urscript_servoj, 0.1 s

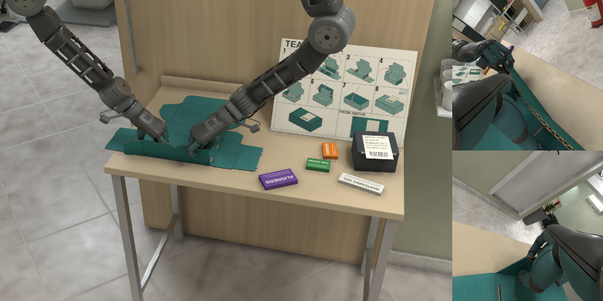R joints 6 31 -91 77 93 -33 -142, -2 -41 839, 2 41 -91, -86 47 19, 6, tips 17 32 121, 18 61 115, 6 45 63, -10 43 56. L joints -30 31 -52 79 78 -5 -116, 3 104 813, 21 -1 -98, 2 100 0, 72, tips 15 13 123, 15 -105 124, 6 -44 74, -10 -40 66. Torso joints 688. Base. Camera -1166 -656 1807, 74 33 -59, 40 -92 -1
servoj([0.1047, 0.5419, -1.5897, 1.3406, 1.6264, -0.5794, -2.4838]) # right
rq_move(240) # right
set_thumb([0.017, 0.032, 0.121]) # right
set_index([0.018, 0.061, 0.115]) # right
set_middle([0.006, 0.045, 0.063]) # right
set_ring([-0.010, 0.043, 0.056]) # right
servoj([-0.5309, 0.5324, -0.9114, 1.3867, 1.3660, -0.0839, -2.0314]) # left
rq_move(63) # left
set_thumb([0.015, 0.013, 0.123]) # left
set_index([0.015, -0.105, 0.124]) # left
set_middle([0.006, -0.044, 0.074]) # left
set_ring([-0.010, -0.040, 0.066]) # left
set_torso([0.688])
set_base([0.000, 0.000, 0.0000])

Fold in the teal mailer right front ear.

servoj([0.0824, 0.5355, -1.5627, 1.3278, 1.6706, -0.5777, -2.5250]) # right
rq_move(255) # right
set_thumb([0.018, 0.036, 0.101]) # right
set_index([0.019, 0.056, 0.102]) # right
set_middle([0.006, 0.044, 0.063]) # right
set_ring([-0.010, 0.042, 0.056]) # right
servoj([-0.5485, 0.4842, -0.8571, 1.3416, 1.2740, -0.1081, -2.0089]) # left
rq_move(102) # left
set_thumb([0.015, 0.006, 0.125]) # left
set_index([0.021, -0.092, 0.127]) # left
set_base([0.000, 0.000, -0.0003])
